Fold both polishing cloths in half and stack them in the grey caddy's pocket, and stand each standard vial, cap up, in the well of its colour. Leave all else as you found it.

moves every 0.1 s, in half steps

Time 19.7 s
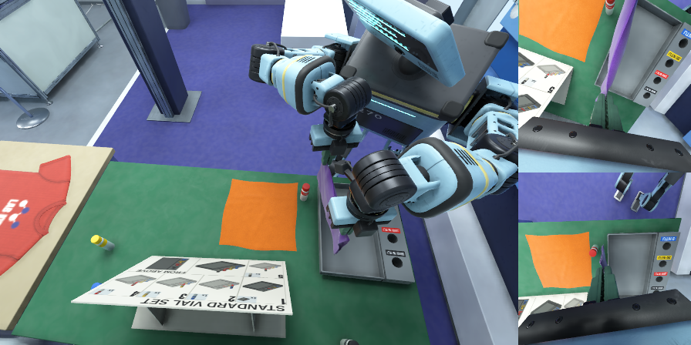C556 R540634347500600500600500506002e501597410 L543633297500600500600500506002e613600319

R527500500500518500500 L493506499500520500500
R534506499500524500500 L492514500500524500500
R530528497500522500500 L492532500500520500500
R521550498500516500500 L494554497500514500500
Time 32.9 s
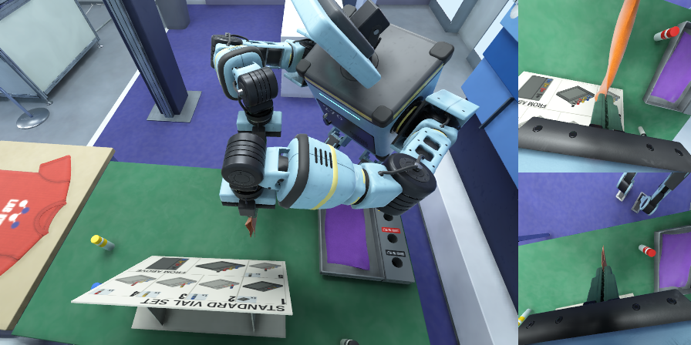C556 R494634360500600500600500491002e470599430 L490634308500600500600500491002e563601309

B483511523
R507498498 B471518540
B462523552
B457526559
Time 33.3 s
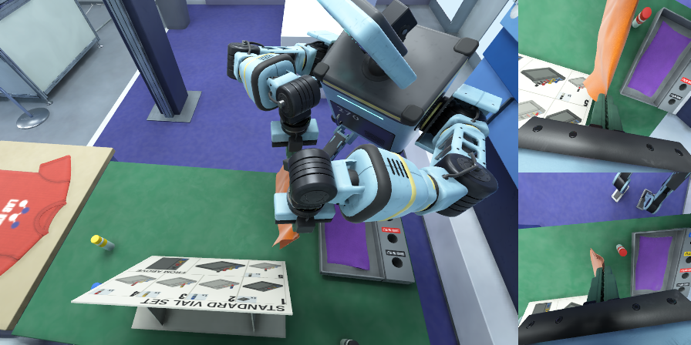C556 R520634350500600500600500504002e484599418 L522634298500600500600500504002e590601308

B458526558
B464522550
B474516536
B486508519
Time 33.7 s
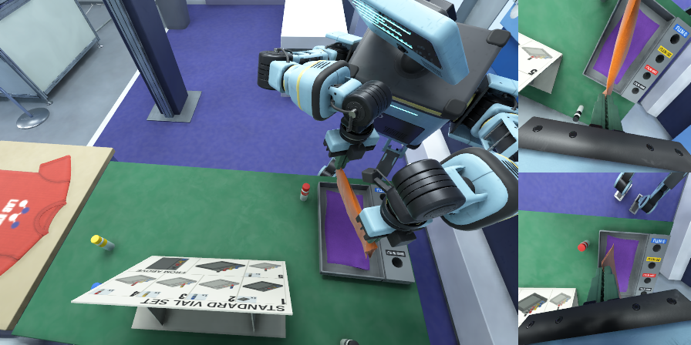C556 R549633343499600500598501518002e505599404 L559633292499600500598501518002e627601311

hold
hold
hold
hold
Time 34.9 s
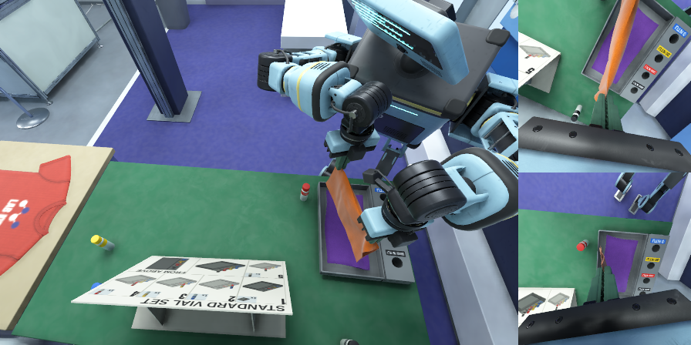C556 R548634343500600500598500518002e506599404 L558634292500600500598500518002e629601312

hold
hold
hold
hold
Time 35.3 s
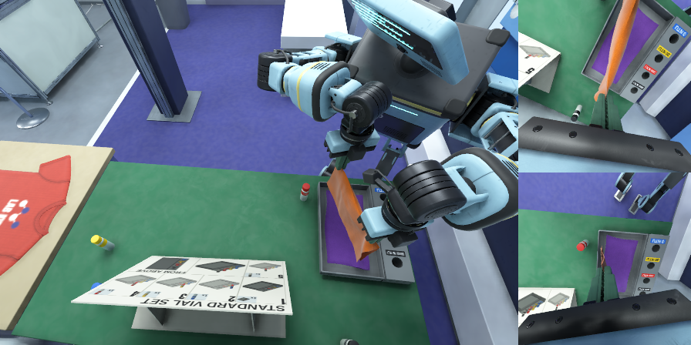C556 R548634343500600500598500518002e506599404 L558634292500600500598500518002e629601312

hold
R500500503500504500500 L490500502500504500500
R499500507500512500500e498484511 L479500505500512500500
R496500513500520500500e496474519 L461500510499520499500
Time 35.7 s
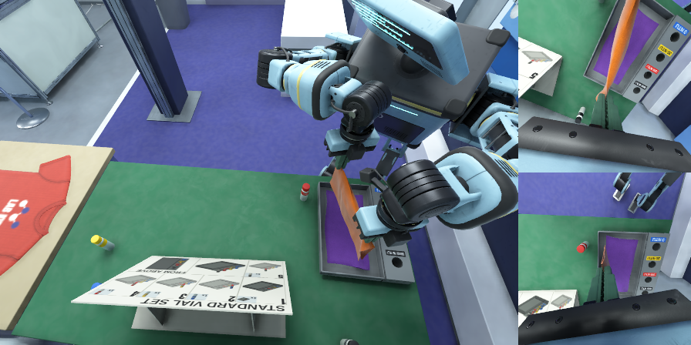C556 R548634344500600500599500511002e506598405 L554634292500600500599500512002e626601313

R496498516500526500500e494480519 L448502512499526499500
R496504516500528500500e492490514 L442508512500530500500
R496512513500528500500 L447518513499528501500
R497534509500522500500 L461540510499520501500
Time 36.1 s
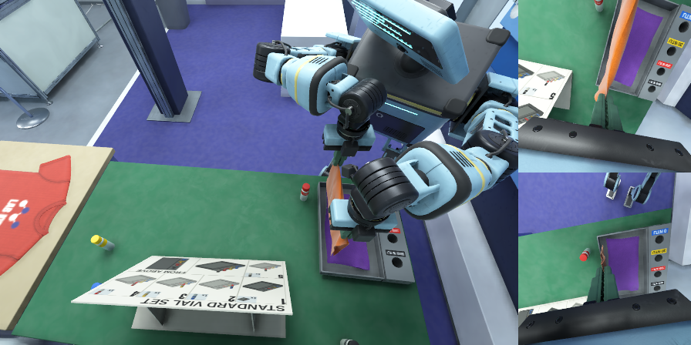C556 R547636347500600500600500491002e504595408 L543637296500600500600500491002e613602323

R500558506500512500500 L477562504500512500500
R504576501 L493576499
R507580498500502500500 L504580498
R517572499501502501500e501524487 L517572497500500503500
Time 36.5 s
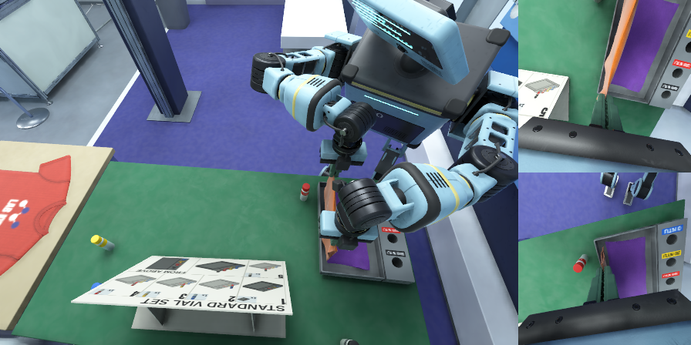C556 R548652347500600500599500487002e502603407 L542653296500600500599500487002e614610319

R528558499502500504500 L528560496500500506500
R538546497500500508500 L538548494500500508500
R542540496500500511500 L542540493500500511500
R544538494502500513500 L545536493502500513500
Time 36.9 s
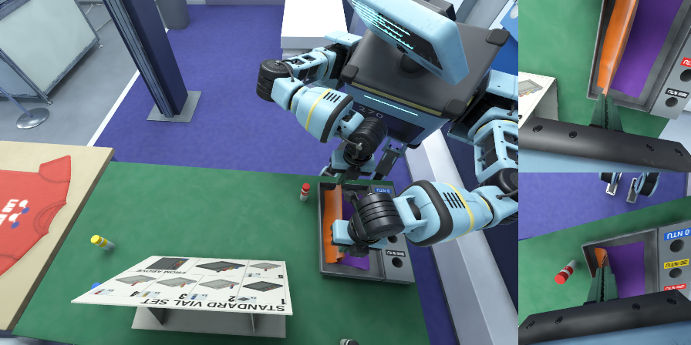C556 R557662346493600501599508487002e506605401 L550664295493600500599507487002e627617309

R544538497502500513500 L545536493503500514500
R544538497501500514500 L542538493502500515500
R542540496502500515500 L542538493502500515500
R539540496502500515500 L539538493502500515500
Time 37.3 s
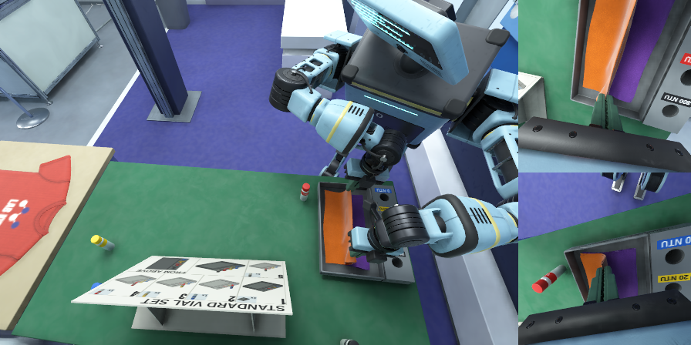C556 R566671345481598502597519487002e516607392 L560673294482598502597519488002e644624302

R537540496502500515500 L538540491502500515500
R535538497502500515500 L534538493502500515500
R532536497502500515500e553506470 L532536495502500515500
R530530497502500513500 L531530493502500513500
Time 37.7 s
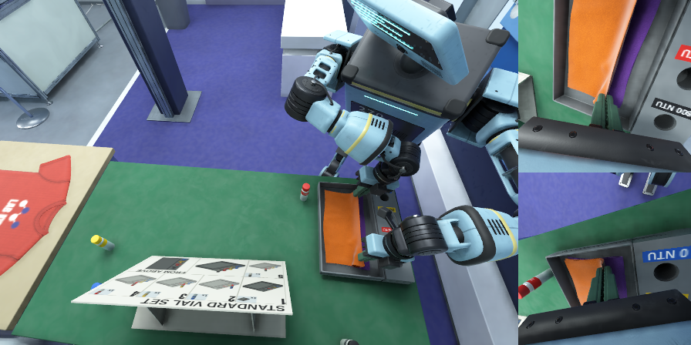C556 R574680344470595504595530487002e527609384 L567681293471596504595529488002e658630299

R525522499502500510500 L525520493500500511500
R517512499 L515510495500500508500
R508506500502500504500 L510506495
R503502500
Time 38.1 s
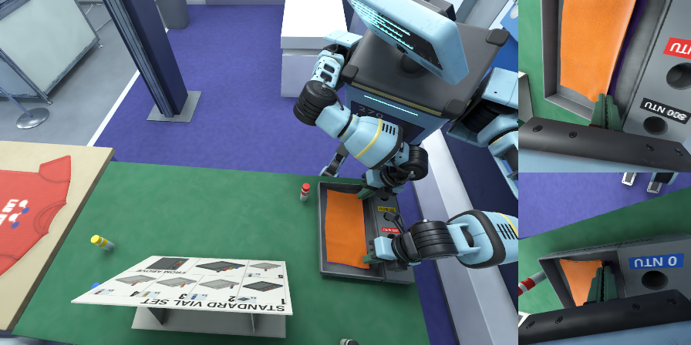C556 R577682343466594504593534488002e534610381 L571684292466594504593534488002e665633299

hold
hold
hold
R500498503501500499516 L500496497499500501516
R501496501
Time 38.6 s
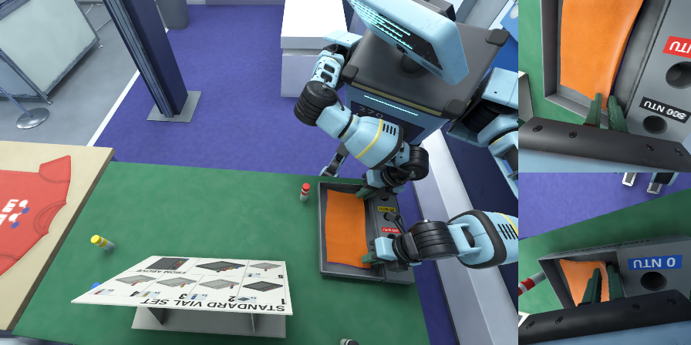C556 R577682344466594505593534488018e534610381 L571683292466594504593534488018e666633299

R500496500500500500500 L499496499500500500500
hold
hold
hold
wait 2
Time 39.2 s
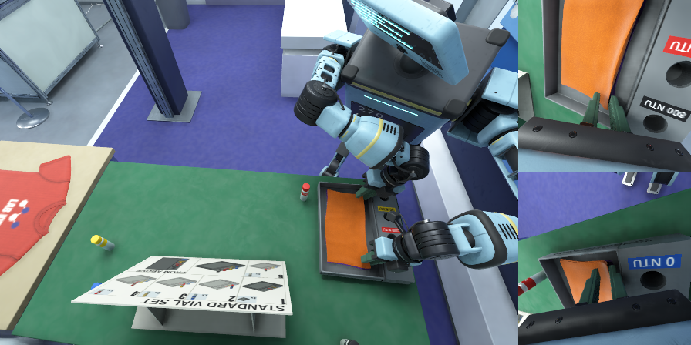C556 R577682344466594504593534488018e534610381 L571683292466594504593534488018e666633299

R501490499 L503488500
R504476498 L506474500
R506458500 L508454500
R503446503 L511442497499498499534
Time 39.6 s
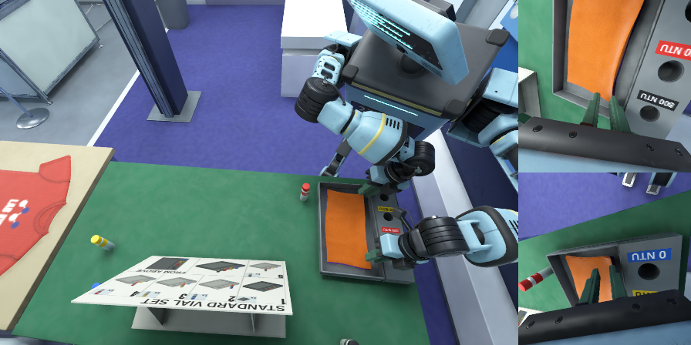C556 R578675343466594504593534488018e534608382 L572675292466594504593534488018e667631299

R488448510 L510440493494492495500e500460500
R467458518 L507444487488488489500
R444472528 L499452483484484485500
R426484535e434482542 L496460480482480484500
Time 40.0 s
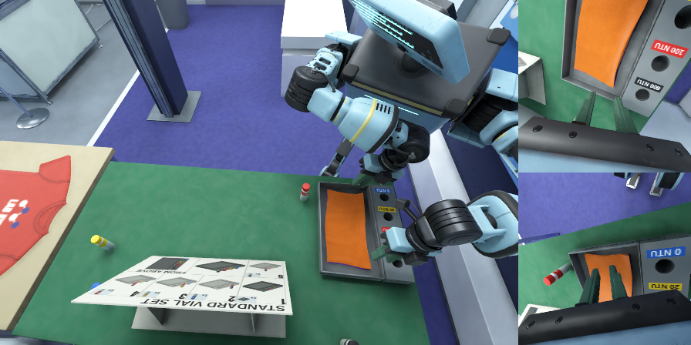C556 R569667348466594504593534488018e527602386 L573664288474596492597525495040e664622299

R421486538e430484549 L496462480481480485500
R421488538e433488552 L499464483483482487500
R425488537e436490555 L501474487485486489500
R431488534e447490552 L501482490491490492500
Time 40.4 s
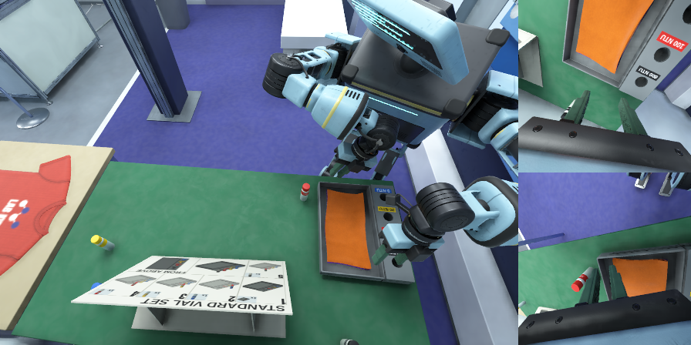C556 R552664357466594504593534488018e512599398 L573657285485596478599516504052e657615300

R447492525 L500492494
R467496515
R485498508
hold
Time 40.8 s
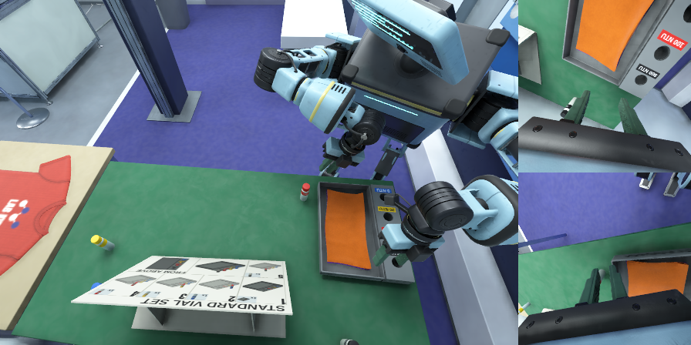C556 R546663360466594504593534488018e506599405 L573656284487596477599515505052e656614300

hold
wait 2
B501499500
B502497499
B505495499
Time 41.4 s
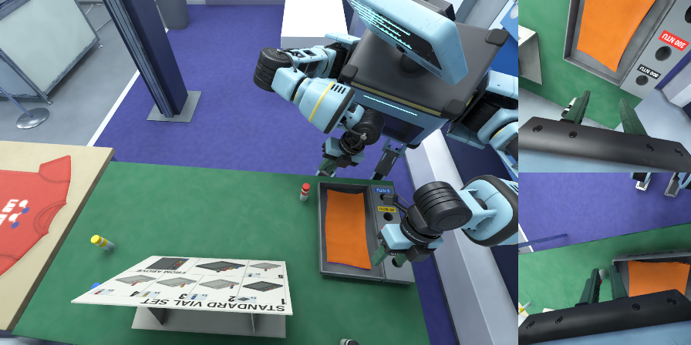C556 R545663360466594505593534488018e505599405 L572656284486596477599515505052e655615300

B507492499
B509489498
B512486497
B514483497
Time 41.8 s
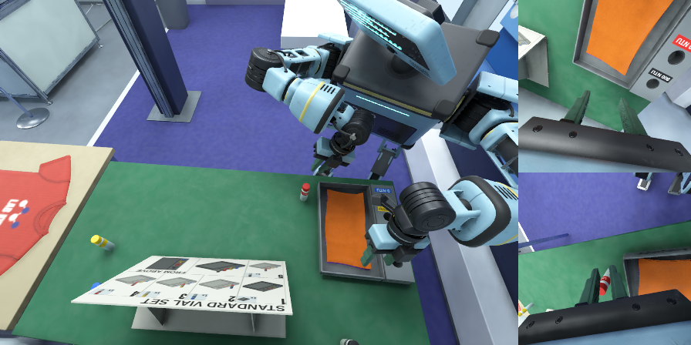C556 R538663360466594505593534487018e499599405 L564656284486596477599515505052e648615300

B516481497
B518479496
B520476496
B522474496
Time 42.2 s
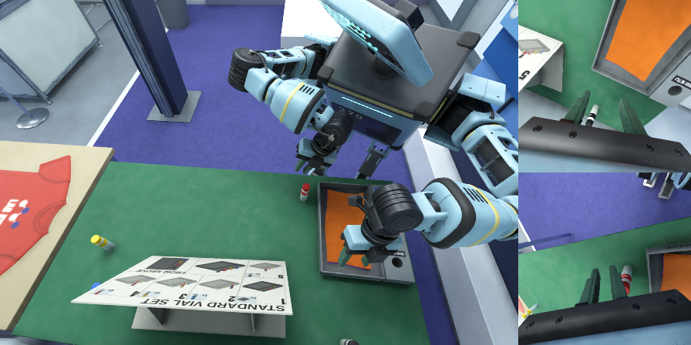C556 R524663360466594505593534486018e486599406 L549656284486596477599515504052e635615299

B524472495
B525470494
B527468494
B528467494
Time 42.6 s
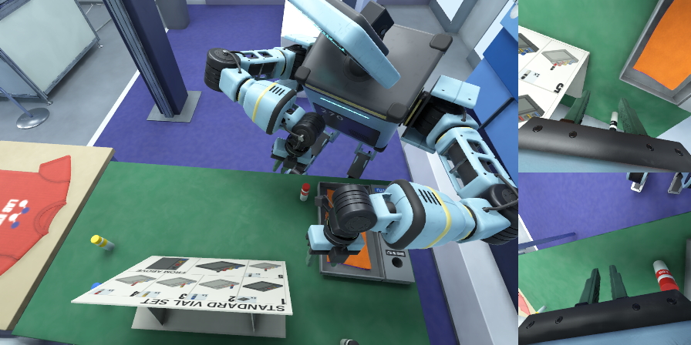C556 R505663361466594506593534484018e468599407 L528656285486596477599515502052e615615297

B529466494
B530464494
B531463494
B532462493
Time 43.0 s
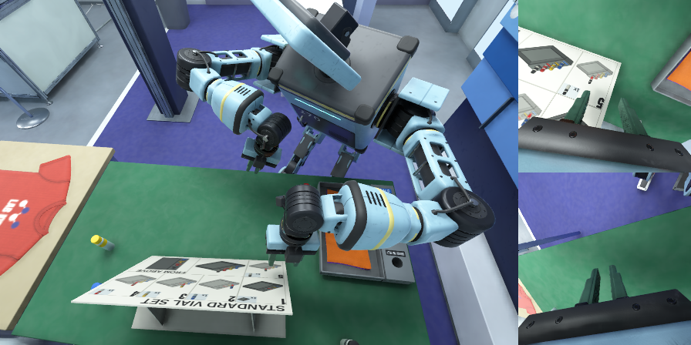C556 R482663362466594506592534483018e447599409 L505656285485596478599515500052e592615297

B533461493
B533461493
B533461493
B533461493
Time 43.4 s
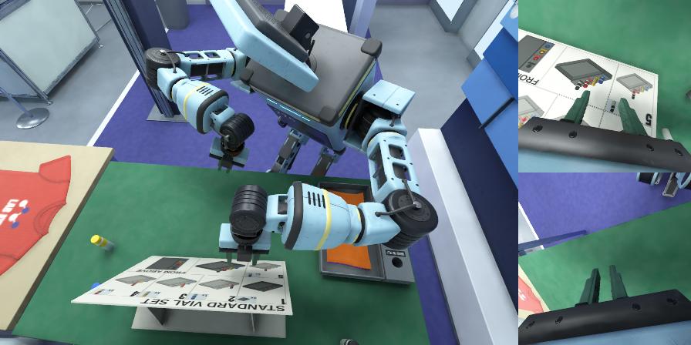C556 R458663364467594507592534481018e424599411 L479656287485596478599515498052e566615296

B533461493
B532461493
B532462493
B532463493
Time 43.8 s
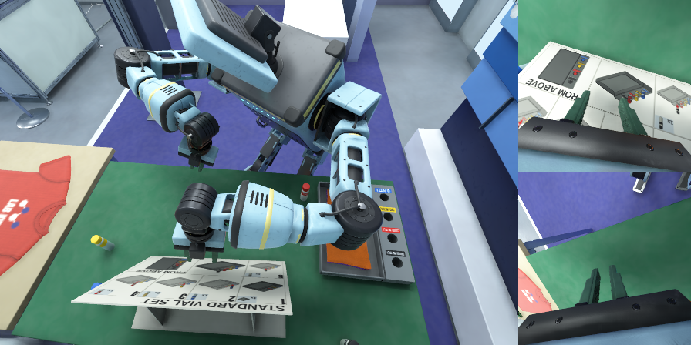C556 R434663366467594508592534479018e401599414 L453656289484596478599515496052e541615296

B531464494
B529465494
B528466494
B527468494
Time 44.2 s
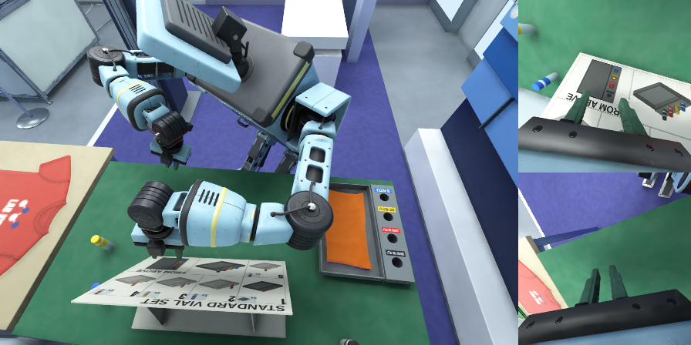C556 R413663369467594508591534477018e380599418 L430656291484596479599515494052e518615296

B526469495
B524471495
B523473495
B521476495
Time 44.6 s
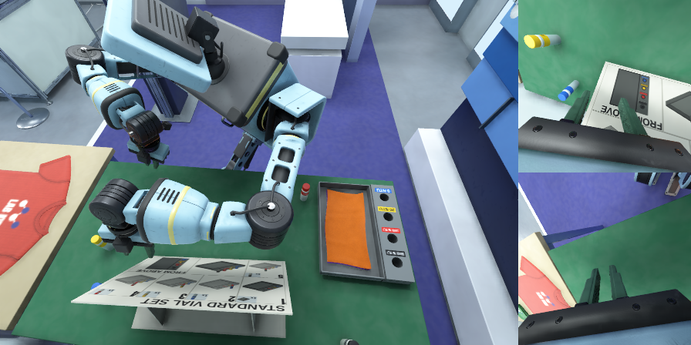C556 R395663371467594509591534475018e363599420 L411656293484596479599515492052e498615297

B519478496
B517480497
B514483497
B512486497
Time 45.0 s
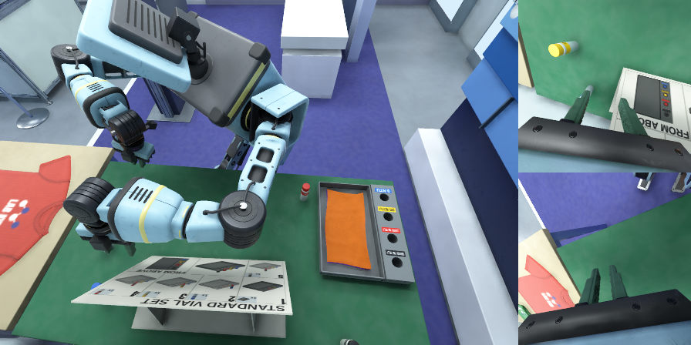C556 R383663373467594509591534474018e351599423 L399657294484596479598515491052e485615298

B510488498
B508491499
B506493499
hold
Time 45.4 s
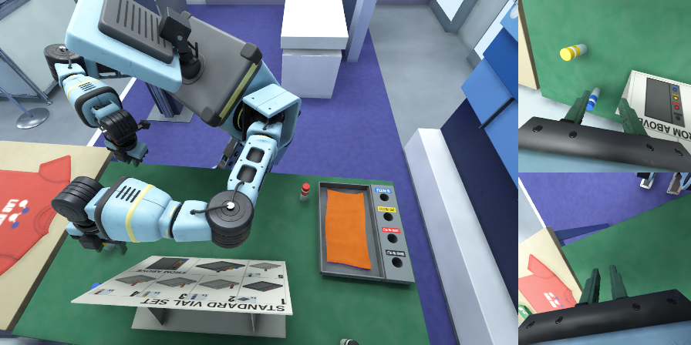C556 R378663373467594509590534474018e346599424 L393657295483596479598515491052e479615298

hold
hold
hold
hold
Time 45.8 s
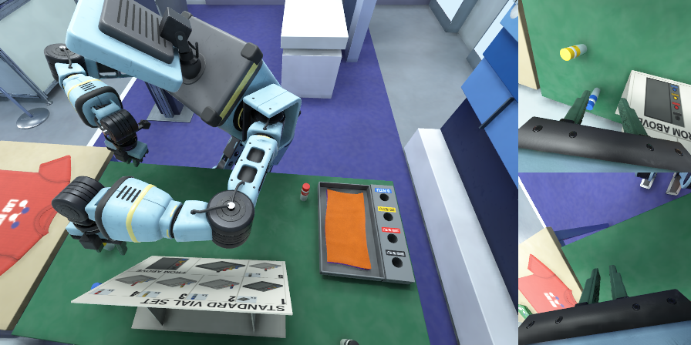C556 R379663373467594509590534474018e345599424 L394656295483596479598515491052e479615298

R488498508 L494502495497498497500
R474496519 L490506488493494496500
R453492533 L481510479488488495500
R435488544 L473512470484484491500
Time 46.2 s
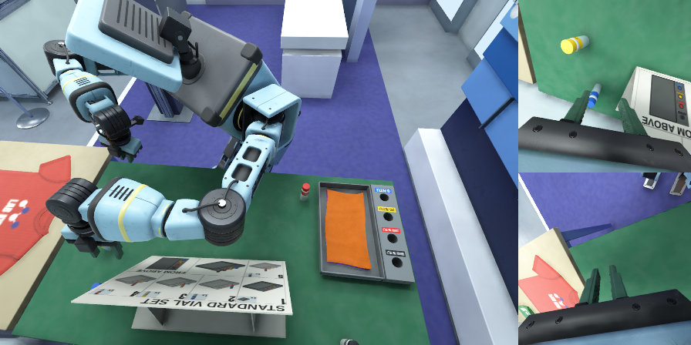C556 R371662379467594509590534474018e342599430 L391658291488595472599511496052e475614299

R426488551 L468516464481482488500
R423488554e468498588 L468516464481482488500
R424486552 L470514464483482489500
R431486548 L473512467483484489500
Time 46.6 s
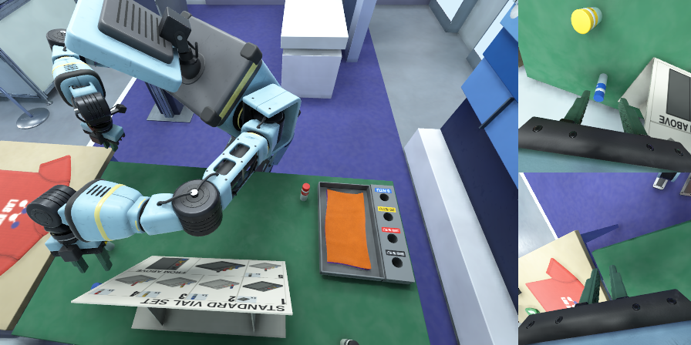C556 R354659391467594509590534474018e334599449 L384661283502591459600502509052e462614305

R449492534 L479510475486488492500
R467494521 L487506485490492496500
R485496510
L500502497
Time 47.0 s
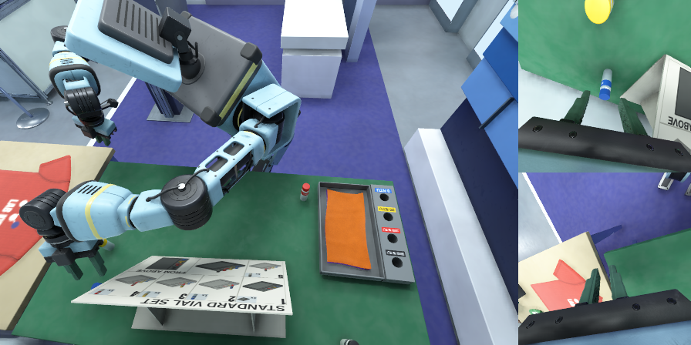C556 R348658395467594509590534474018e332601458 L381663280507588453599500514052e455614309

R500500500
hold
hold
L501506496
L501518490
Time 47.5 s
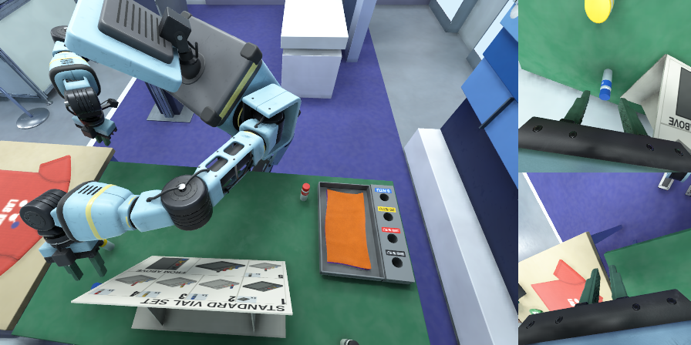C556 R348658395467594509590534474018e332601458 L381663280506588453599500514052e455615309

L502532483
L502542477
L505548474
L505548477
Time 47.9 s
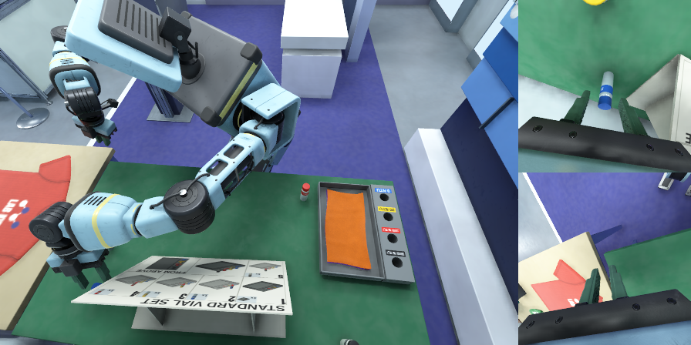C556 R348658395467594509590534474018e332601458 L382672275507588454599500514052e455619308

L504536481
L502522489
L500510494
hold
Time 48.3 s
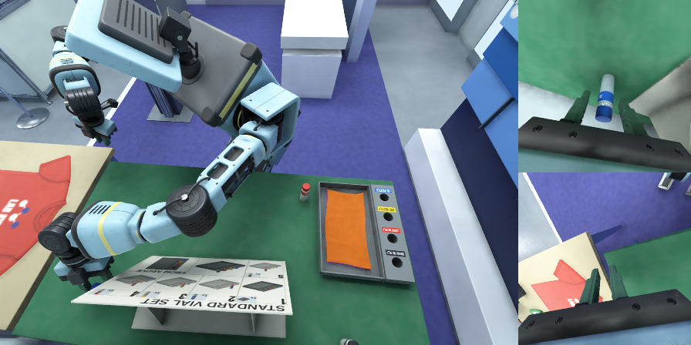C556 R348658395467594509590534474018e332601458 L383678272506588453599500514052e456622307

hold
L500500503500500500465
hold
hold
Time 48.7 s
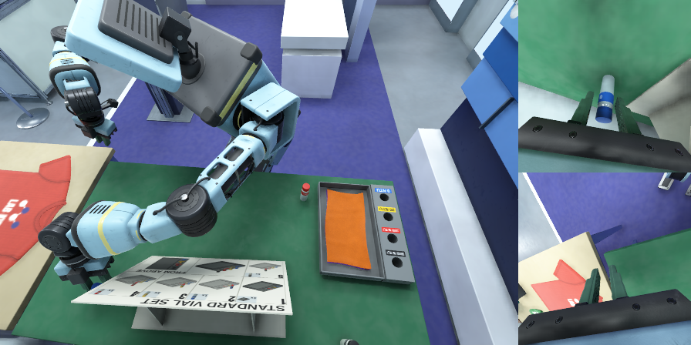C556 R348658395467594509590534474018e332601458 L383678273506588453599500514032e455622307

hold
hold
hold
L500500500500500500493
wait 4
L500488500
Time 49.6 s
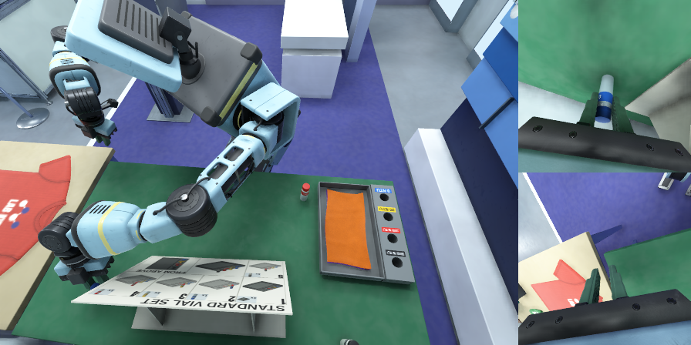C556 R348658395467594509590534474018e332601458 L383677273506588453599500514024e455622307

L500472503
L502450510
L508436515
L519428523
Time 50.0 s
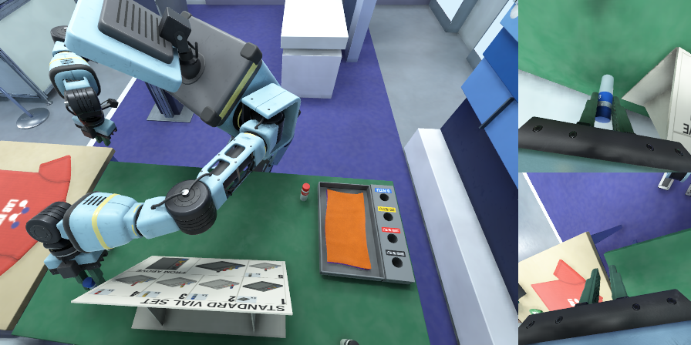C556 R348658395467594509590534474018e332601458 L384666275506588453599500514024e457617307

L534428534
L547430541
L554434545
L554438547
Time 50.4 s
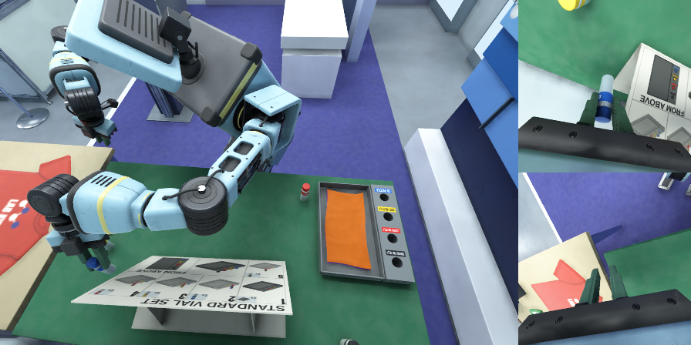C556 R348658395467594509590534474018e332601458 L394651284506588453599501513024e466609304

L550442543e541450497
L538456533e533450503
L525472520e520464505
L512488508e510480504
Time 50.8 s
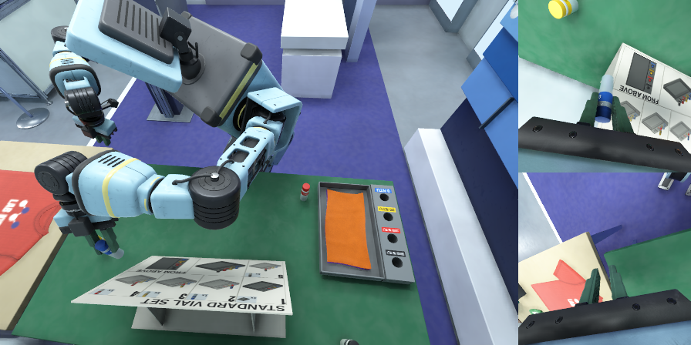C556 R348658395467594509590534474018e332601458 L401642291506588453599500514024e473600304

L503496503
hold
hold
B499500502
B497500509
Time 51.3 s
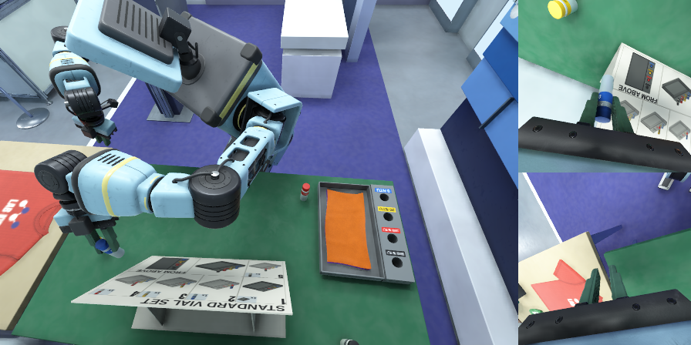C556 R348658395467594509590534474018e332601458 L402642291507588453599500514024e474599304

B495500520
B492500530
B489499539
B487499548
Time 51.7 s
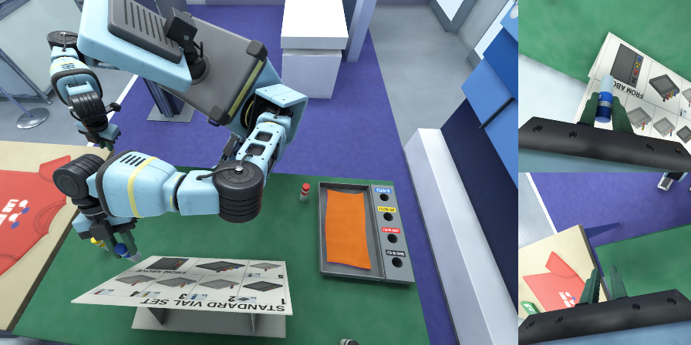C556 R355658387467594507592534482018e333601449 L417642288511588454597500522024e488599307

B485499556
B483499562
B482498568
B481498573
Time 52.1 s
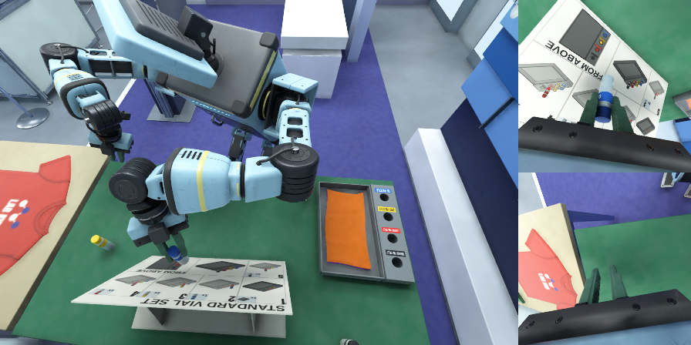C556 R370658372466594500594534500018e338601428 L450642286519588457591500540024e516599319

L499500501 B480498576
B479498578
B479498578
B479498578
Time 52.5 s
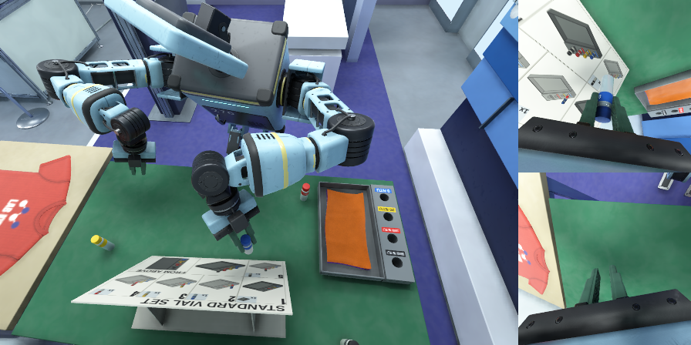C556 R394658358467594492591534522018e349601405 L492642294528588463579500561024e548599341

B480497576
B481498572
B482498567
B483499561
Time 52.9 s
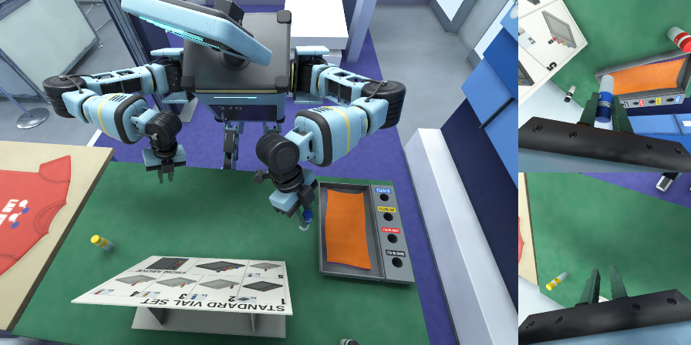C556 R418658350469594485584534542018e364601386 L528642309536588470564500577024e572599368

B485499555
B488499547
B490499538
B492499528
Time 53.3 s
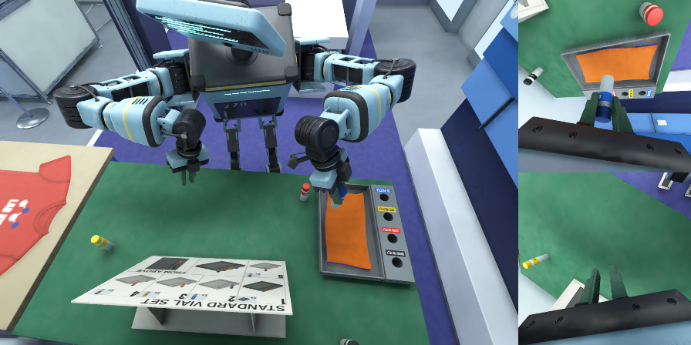C556 R435658348472594481577534554018e376601375 L550642324540588476552500586024e585599388

B495500518
B498500508
hold
hold
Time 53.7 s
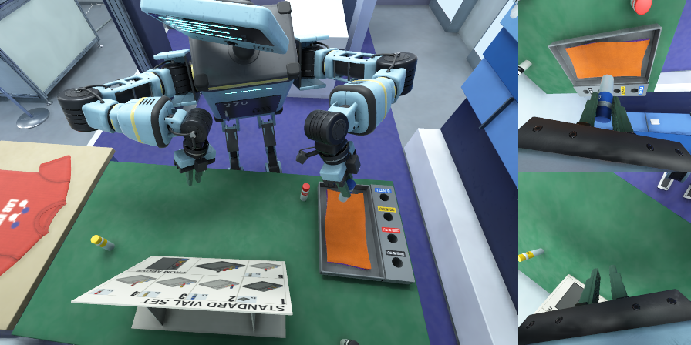C556 R439658348473594480575534557018e379601373 L554642328541588477549500587024e587599393

hold
hold
L513504504500506500500
L529510507500512500500
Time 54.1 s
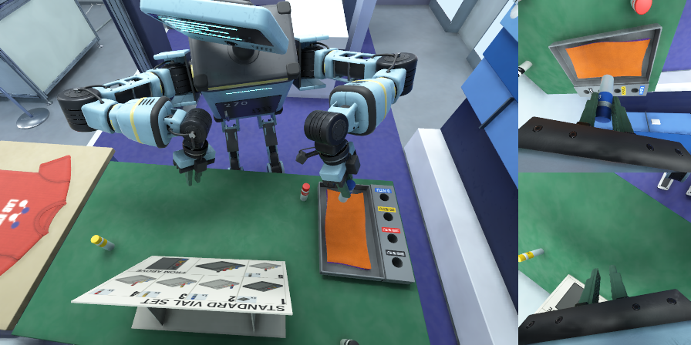C556 R439658348473594480575534556018e379601373 L555642328541588476550500586024e588599394

L550520514500520500500
L566526517500528500500
L576530521500534500500
L580532522500536500500
